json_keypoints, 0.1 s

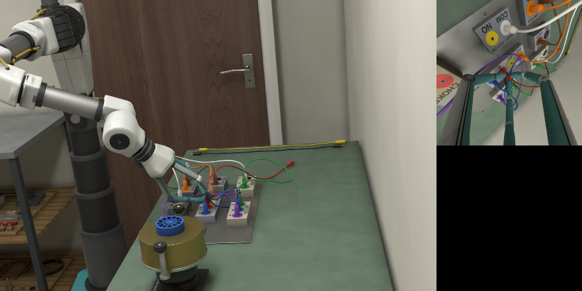R 420 -526 62, 60 29 -75, 71 24 66, 11, tips 0 -15 199, 9 3 198, -8 6 198. Base. Camera 516 -1955 664, -3 95 -31, 99 0 -11
{"arm": {"points": [348.9, -561.2, 151.9, 409.4, -529.5, 52.1, 431.2, -522.2, 72.3], "thumb": [0.0, -15.4, 199.2], "index": [9.1, 3.2, 197.7], "middle": [-8.1, 5.9, 198.4]}, "base": [0.0, 0.0, 0.000]}

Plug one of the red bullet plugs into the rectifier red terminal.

{"arm": {"points": [348.1, -561.6, 148.1, 412.4, -528.7, 51.7, 426.6, -523.9, 64.9], "index": [0.9, 2.0, 195.2], "middle": [0.1, 4.0, 195.7]}, "base": [0.1, -0.1, 0.000]}
